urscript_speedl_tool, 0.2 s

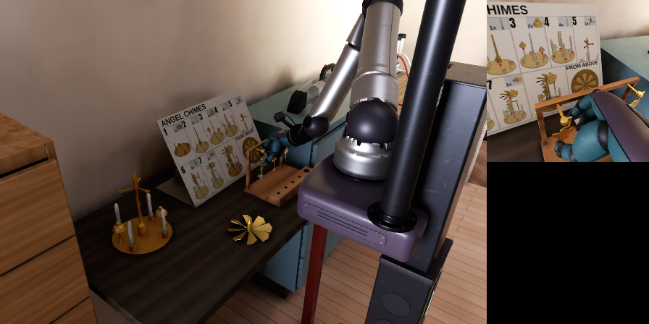R 76 621 1128, -52 85 -12, -21 0 98, 16, tips 15 25 124, 16 68 125, 6 43 74, -10 40 66, -21 39 60. Base. Camera 740, 1 49 87, 100 -2 0

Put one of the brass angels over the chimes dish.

speedl(in_tool([0.000, 0.000, 0.000, 0.00, 0.00, 0.00]), a=5)
rq_move(232)
set_thumb([-0.001, 0.030, 0.000])
set_index([-0.004, -0.021, 0.000])
set_middle([0.000, 0.000, 0.000])
set_ring([0.000, 0.000, 0.000])
set_little([0.000, 0.000, 0.000])
set_base([0.000, 0.000, 0.00])
